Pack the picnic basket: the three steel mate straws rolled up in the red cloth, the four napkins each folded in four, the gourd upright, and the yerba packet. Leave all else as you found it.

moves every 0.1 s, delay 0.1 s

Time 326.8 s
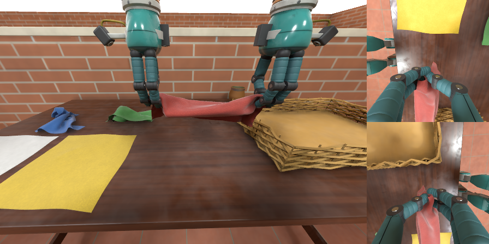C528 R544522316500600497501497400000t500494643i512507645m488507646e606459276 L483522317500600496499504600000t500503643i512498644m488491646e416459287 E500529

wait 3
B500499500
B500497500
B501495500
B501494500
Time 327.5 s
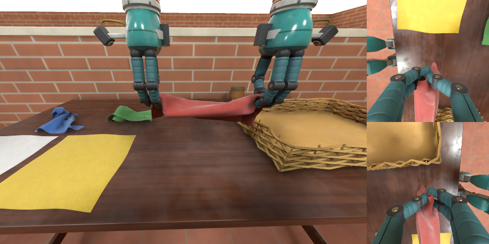C528 R544522316500600497501497400000t500494643i512507645m488507646e606459276 L483522317500600496499504600000t500503643i512498644m488491646e416459287 E500529

B501493500
B501492500
B501491500
B501490500
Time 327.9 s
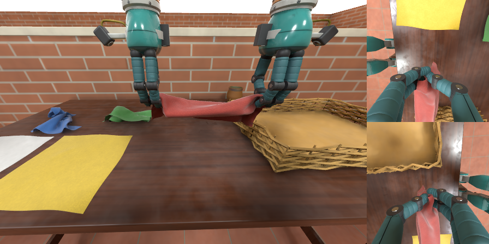C528 R544522316500600497501497400000t500494643i512507645m488507646e606459276 L483522317500600496499504600000t500503643i512498644m488491646e416459287 E500529

B501490500
B501490500
B501490500
B501491500
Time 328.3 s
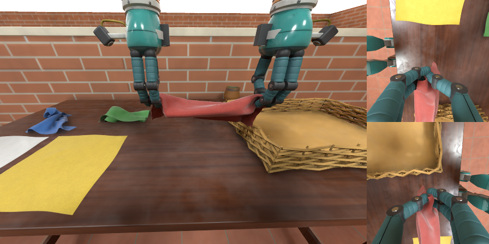C528 R544522316500600497501497400000t500494643i512507645m488507646e606459276 L483522317500600496499504600000t500503643i512498644m488491646e415459287 E500529

B501492500
B501493500
B501494500
B501495500
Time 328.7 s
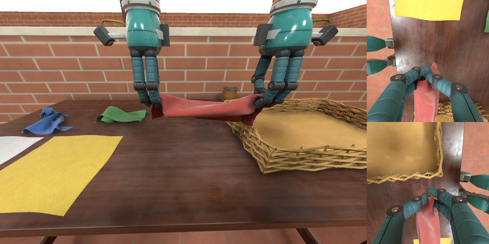C528 R544522316500600497501497400000t500494643i512507645m488507646e606459276 L483522317500600496499504600000t500503643i512498644m488491646e416459287 E500529

B500496500
hold
hold
B501499500
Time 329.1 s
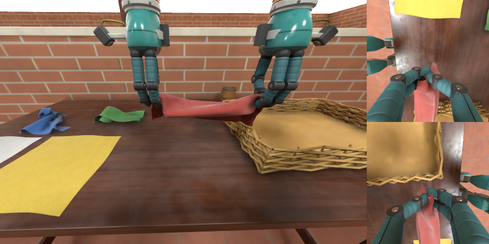C528 R544522316500600497501497400000t500494643i512507645m488507646e606459276 L483522317500600496499504600000t500503643i512498644m488491646e416459287 E500529

B501497500
B501495500
B500494500
B500493500
